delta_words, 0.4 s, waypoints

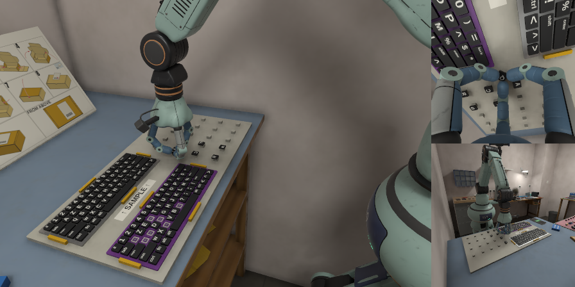R -107 405 623, -1 100 0, -43 -1 90, 13, tips 0 -15 132, 13 7 132, -12 7 133. Base. Camera 435, -1 52 85, 100 2 0

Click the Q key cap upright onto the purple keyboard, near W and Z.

R left 9 near 78 ccw 42 close 13t500503498i496497496m506498497
